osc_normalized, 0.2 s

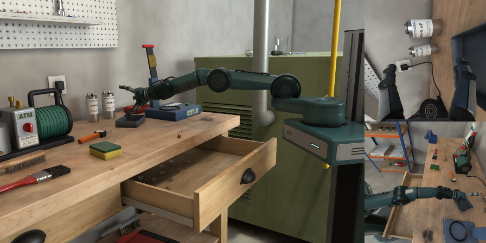R 709 -485 986, 72 -64 -26, -20 17 -97, 106, tips 0 -63 122, 10 62 123, -10 62 123. Camera 700 931 1203, -17 -96 -22, -98 18 -2

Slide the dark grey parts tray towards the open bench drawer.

[-0.011, 0.002, -0.109, 0.000, 0.000, 0.000, -1.00, 0.000, 0.000, 0.000, 0.000, 0.000, 0.000, 0.000, 0.000, 0.000]
